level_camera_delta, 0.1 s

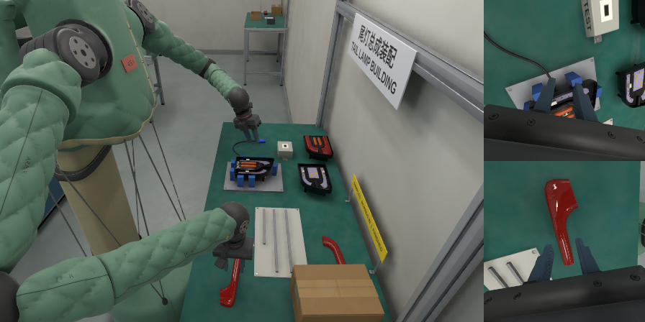R -24 767 520, 0 100 0, -99 0 12, 37. L 52 686 1114, 31 95 -1, 82 -27 -51, 30. Base. Camera 1616, 0 58 81, 100 0 0

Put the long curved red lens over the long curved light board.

R501502500500500500500 L510501538511529480500
